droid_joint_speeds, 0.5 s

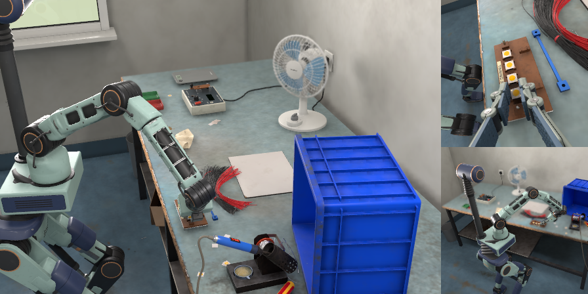R joints 26 56 -13 79 40 87 25, 483 -131 803, -13 70 -70, 98 19 0, 17. Torso joints 263. Base. Camera 529 -1643 1831, 3 88 -47, 100 -5 -3

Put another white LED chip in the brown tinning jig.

[-0.03, -0.01, -0.05, 0.01, 0.03, 0.02, -0.02, 0.90, 0.000, 0.000, 0.000, 0.000]
